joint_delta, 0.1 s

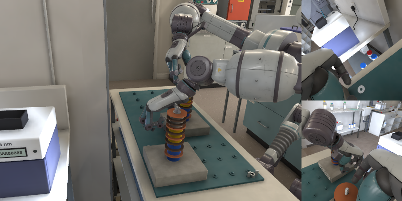R joints 13 111 32 121 106 -42 42, 667 -269 206, -5 42 -91, 99 13 1, 40, tips 21 16 153, 22 99 155, 9 54 84. L joints 136 12 -99 83 73 -56 46, 850 -199 77, 2 -1 -100, -85 53 -2, 14, tips 24 -34 133, 26 -82 135, 8 -54 92. Torso joints 272. Camera 1363 349 506, -60 -70 -39, -77 64 3

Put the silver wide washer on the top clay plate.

R520463501474525454443503t500498500i500502500m500500507 L479480486469475528504501t500500500i500500500m500500500 T499
